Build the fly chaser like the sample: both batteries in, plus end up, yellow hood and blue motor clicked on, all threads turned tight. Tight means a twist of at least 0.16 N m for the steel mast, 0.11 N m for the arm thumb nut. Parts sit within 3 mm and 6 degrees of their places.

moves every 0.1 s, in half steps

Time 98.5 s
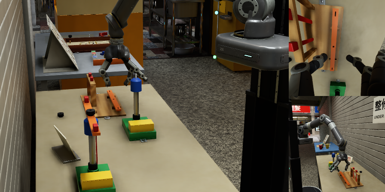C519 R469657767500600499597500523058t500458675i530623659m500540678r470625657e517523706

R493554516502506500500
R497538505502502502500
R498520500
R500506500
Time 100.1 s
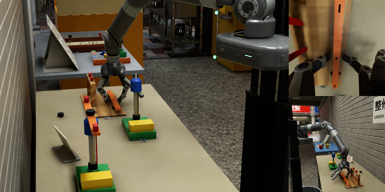C519 R465675768500600500598500521036t500468675i530622660m500527678r470625657e513543709

Rt500504500m500496500
Rt500504500m500496500
Rt500504500m500496500
Rt500504500m500496500
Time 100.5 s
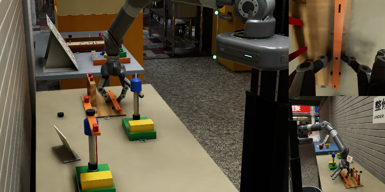C519 R465675768500600500598500521027t500472675i530622660m500523678r470625657e513543709

Rt500504500m500496500
Rt500504500m500496500
Rt500504500m500496500
Rt500504500m500496500
Rt500502500m500496499
Rt500508497i500500499m500485494r500495504
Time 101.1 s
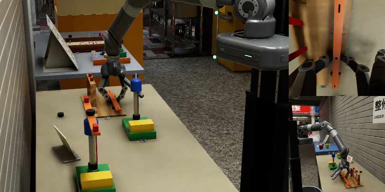C519 R465675768500600500598500521019t500476676i530622660m500519678r470625657e513543709

R502498500t500515494i500496503m500475488r500493506
R513486501t500518493i500493506m500473487r500493506
R523468503t500518493i500494505m500473487r500492506
R519438502i500495503r500492506
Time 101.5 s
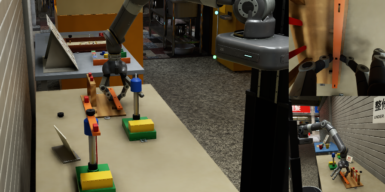C519 R467672769500600500598500521016t500478675i530614666m500517677r470617663e514539709

R509412496i500496503r500492506e512428489
R504400489i500497502r500492505e514420481
R506398482r500492505e515420472
R509398474500498498500m500473488r500492505e517418466
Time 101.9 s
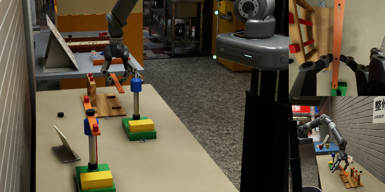C519 R469651767499600500598501521016t500478675i530608670m500517677r470607670e517521705

R510402463500496498500i500499500r500492505
R514406452500496498500i500498501r500492504
R518414441498496498500i500497502r500495502
R522426430498496498500i500495503r500497501
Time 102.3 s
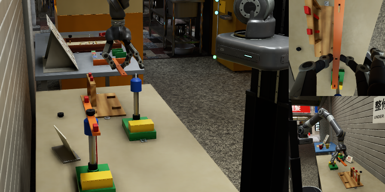C519 R472631757499600500597501524016t500478675i530606671m500517677r470598675e522502695

R526438421500494498500i500496502r500497501
R528450412500494498500i500499501r500497501
R529460406500494498500i500499500
R530472403500494498500e540446448
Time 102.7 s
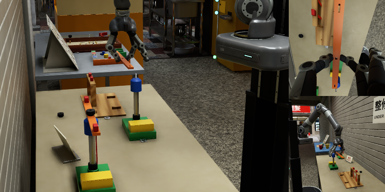C519 R478619738499600501596501528016t500478675i530604673m500517677r470595676e530487681

R532480401498494498500i500501499
R532484401498492498500i500498501
R532484401500492498500i500496502
R532486399500494498500i500496502
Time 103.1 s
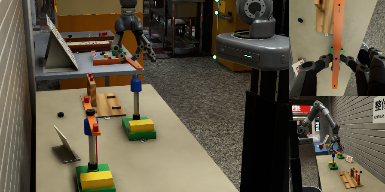C519 R485615716499600500594501533016t500478675i530601674m500517677r470595676e540477670

R530492402500494498500
R529506414500494498500i500498501
R522522432498496498500
R514530458498498500500
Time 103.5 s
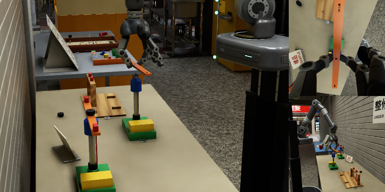C519 R491616697500600500593500537016t500478675i530598675m500517677r470595676e545472662

R504532483
R501520496
hold
hold
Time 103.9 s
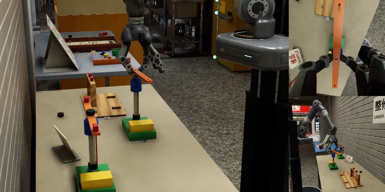C519 R492621695499600500593501537016t500478675i530598675m500517677r470595676e543473661

hold
hold
R502500502
hold
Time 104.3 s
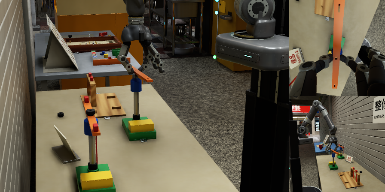C519 R492621695499600500593501537016t500478675i530598675m500517677r470595676e543473662

R502504502
R500508500
R500510500
R500510500
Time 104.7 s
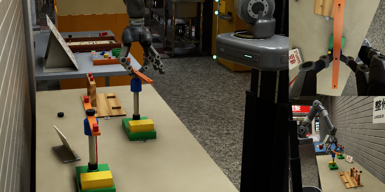C519 R493623695499600500593501537016t500478675i530598675m500517677r470595676e542474662

R502510500
R500510500
R500510498
R500510498
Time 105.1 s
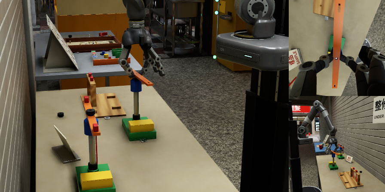C519 R493625695499600500593501537016t500478675i530598675m500517677r470595676e541475662

R502510500
R502508500
hold
R500500500
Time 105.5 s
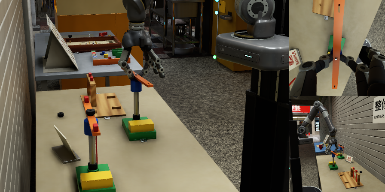C519 R493626695499600500593500537016t500478675i530598675m500517677r470595676e540476663

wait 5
Rt500514495i500499500m500480492
R500502498t500505499m500493498
Rt500499500i500501500m500501500
R500502500t500498500i500501500m500502500
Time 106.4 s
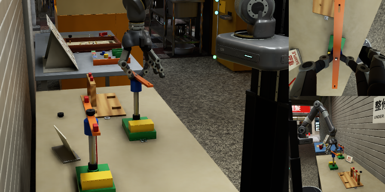C519 R493626695499600500593501537018t500477676i530597675m500518678r470595676e540476663

Rt500497500m500503500
Rt500496500m500503500
Rt500492500i500513492m500509500r500514493
Rt500494500i500519488r500517491
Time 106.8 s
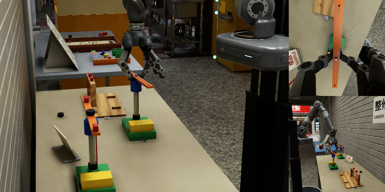C519 R493627695499600500593501537026t500473676i530600675m500522678r470597675e539476663

Rt500496500i500520487r500521488
R500496500t500498500i500514489m500504500r500517488
R500482500t500490500i500509492m500511500r500513490
R498462498500498500500t500489500i500505495m500512500
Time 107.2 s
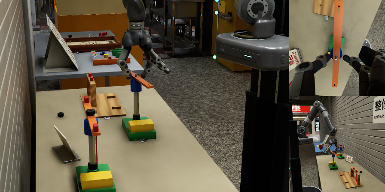C519 R493625695499600500593501537040t500467676i530619662m500530678r470619662e541475662

R489438498500490500500t500490500i500505496
R476424495500478498500r500505496
R453432492500458498500r500505496
R432446488500440500500i500504496
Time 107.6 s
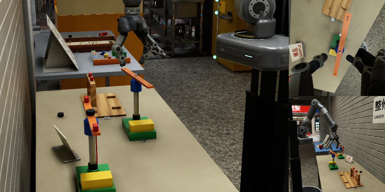C519 R487610694500600500584501554059t500458676i530622660m500540678r470623658e548471660

R421456486500434500500r500501499
R419460487502432500500i500503497r500501499
R422462488500432500500i500505496
R424462488500432500500i500503497
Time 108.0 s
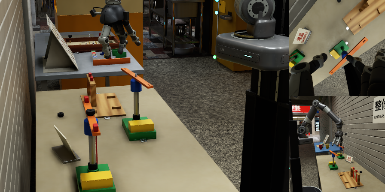C519 R470601691500600500546500589059t500458676i530622659m500540678r470623658e544473662

R423460486500432500500i500503497
R423460486500434500500
R423460486498434500500
R421460486498432500500e468526521
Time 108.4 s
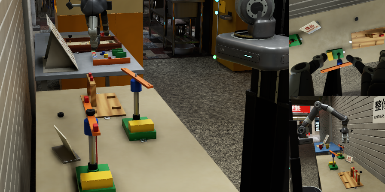C519 R453592688501600500496500600059t500458676i530625657m500540678r470623658e537478664

R424462488500432502500e466530522
R424462488500434502500e463534516
R423460486500432500500
R421460486500432500500
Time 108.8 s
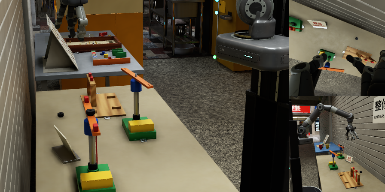C519 R437584685500600500452500588059t500458676i530625657m500540678r470623658e528486668

R423462486500434500500
R425466485498434500500
R434484488498440502500
R445506493500452502500
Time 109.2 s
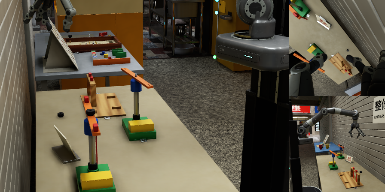C519 R419576682501600500412501548059t500458676i530625657m500540678r470623658e517499670

R466520495500472500500
R487528497500490500500
R498518498500498502500
hold
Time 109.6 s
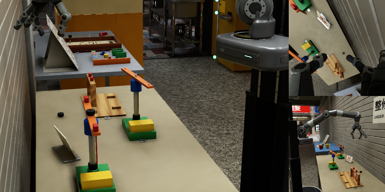C519 R415581681501600500407501536059t500458676i530625657m500540678r470623658e512506670

hold
hold
B501500499
B505500490
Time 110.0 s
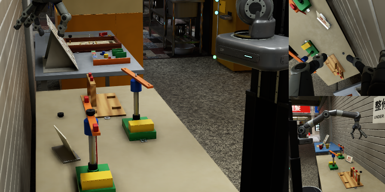C519 R414581681500600500407500536059t500458676i530625657m500540678r470623658e512505670

R500500500 B512500474
R499502504 B519499457
B525499445
B529498440
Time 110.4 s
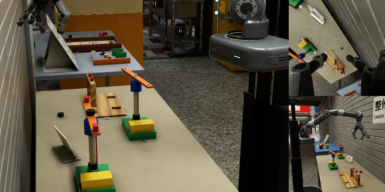C519 R412581697500600500411500545059t500458676i530625657m500540678r470623658e507505677

R500500500 B529498439
B525499446
B519499459
B512500473
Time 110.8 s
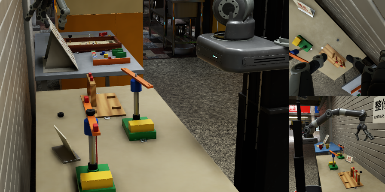C519 R410581727500600500421501561059t500458676i530625657m500540678r470623658e500505688

R501498497
R499498494
hold
hold
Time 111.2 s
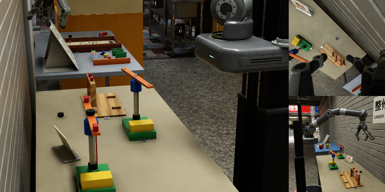C519 R410581729500600500422500563059t500458676i530625657m500540678r470623658e500505689

hold
R500502500
R502512499e500514500
R500528500e500530500
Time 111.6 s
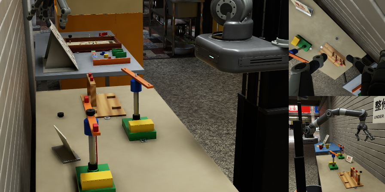C519 R410582729500600500422500563059t500458676i530625657m500540678r470623658e500506689

R500542500e500540500
R500546500e500542500
R500542500e500542500
R500528500e500536500
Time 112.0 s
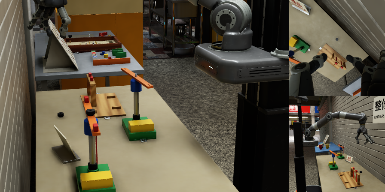C519 R410592729500600500422500563059t500458676i530625657m500540678r470623658e500516689

R500512500
hold
hold
hold
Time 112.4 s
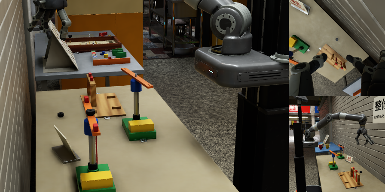C519 R410593729500600500422500563059t500458676i530625657m500540678r470623658e500518689

hold
R500520500
R502542499
R500570500
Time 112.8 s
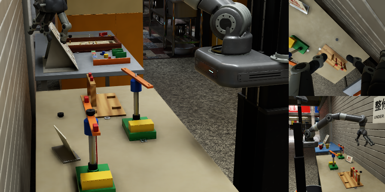C519 R410598729500600500422500563059t500458676i530625657m500540678r470623658e500518690

R500588500
R500598500
R500600500
R502604499
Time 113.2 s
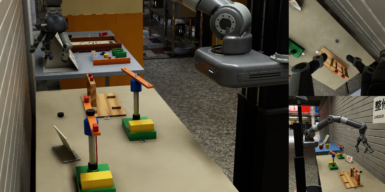C519 R410616729501600500422501563059t500458676i530625657m500540678r470623658e497524691

R500602500
R500602500
R500602500
R500602500
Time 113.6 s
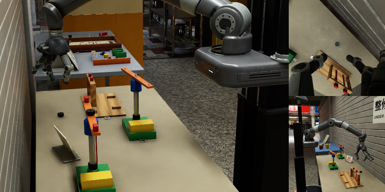C519 R410642729501600500422501563059t500458676i530625657m500540678r470623658e493534694

R500600500
R500592500
R500580500
R500560500
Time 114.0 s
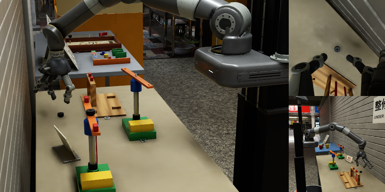C519 R410663729501600500422501563059t500458676i530625657m500540678r470623658e490546695

R500538500
R500518500
hold
hold
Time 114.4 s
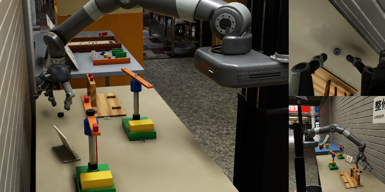C519 R410668729500600500422500563059t500458676i530625657m500540678r470623658e489550695

hold
R499512498t500505500m500495500
R497526499
R497536499m500495500
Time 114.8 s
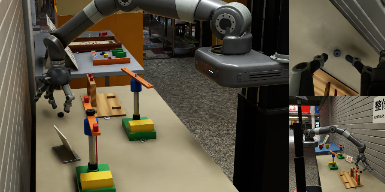C519 R409672729500600500422500563052t500461676i530625657m500537678r470623658e488552695

R497536499t500505500m500495500
R499530498t500505500m500495500
R500520500t500505500m500495500
R500510500t500505500m500495500
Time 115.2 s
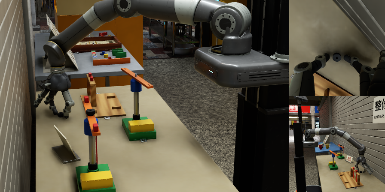C519 R409678729500600500422500563042t500466676i530625657m500531678r470623658e487558695

Rt500505500m500495500
Rt500505500m500495500
Rt500505500m500495500
Rt500505500m500495500
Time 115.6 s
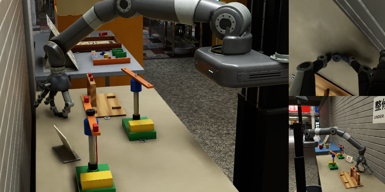C519 R409678729500600500422500563031t500471676i530625657m500526678r470623658e487558695

Rt500505500m500495500
Rt500505500m500495500
Rt500505500m500495500
Rt500501500m500498500
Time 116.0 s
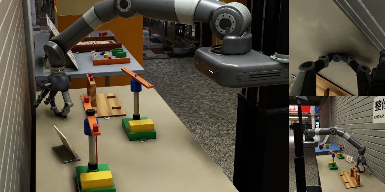C519 R409678729500600500422500563024t500475676i530625657m500522679r470623658e487558695

Rt500504498i500497503m500492497r500499500
Rt500508497i500493506m500485494r500496503
Rt500511496m500482493r500492506
R500498500i500492506r500493505
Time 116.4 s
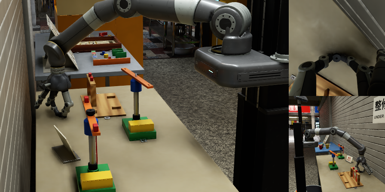C519 R409678729500600500422500563021t500476675i530619662m500520678r470613667e487558695

R502480499t500511496i500492506r500495504e507482508
R505458497500498500500i500492506r500498501
R516432496500492500500i500492505
R530416488500486500500i500492505
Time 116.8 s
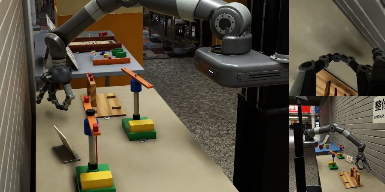C519 R412667728500600500419500559021t500476675i530609669m500520678r470605672e490549696

R546414481500478500500i500492505r500502498
R563426474499470498500i500492505
R571440471499466498500i500492505
R572448469499464498500
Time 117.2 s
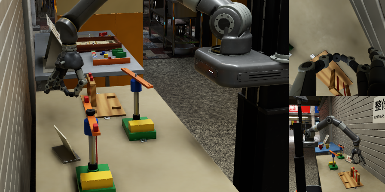C519 R425651722499600500408499539021t500476675i530600674m500520678r470602674e499525696

R575452469499464498500
R575454469499464498500
R575454469501464497500
R574454468501464497500
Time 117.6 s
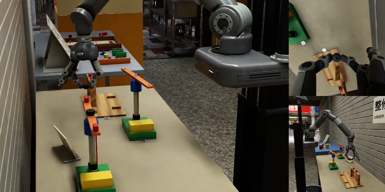C519 R442641716499600501401499512021t500476675i530598675m500520678r470602674e511507694

R573454470499464498500
R573454470499464498500
R573454470499464498500
R573454470498464497500
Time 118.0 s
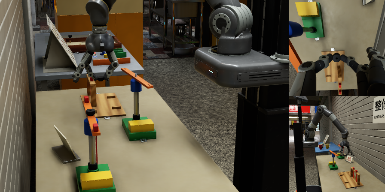C519 R458631709499600500401499484021t500476675i530598675m500520678r470602674e525494690

R573454470498464497500
R573454470499466498500
R575452469499466498500
R575452469501464497500
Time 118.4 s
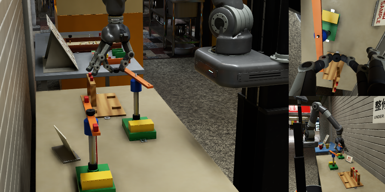C519 R475620702499600500409499458021t500476675i530598675m500520678r470602674e541483683

R573454470499464498500
R568460471499466498500
R563480474499468498500
R553504477499474498500
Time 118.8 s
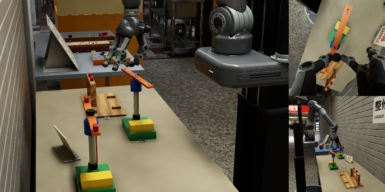C519 R490614696499600501423500436021t500476675i530598675m500520678r470602674e555475672

R532522487499484498500
R511530496
R502522499
R500506500499500498500
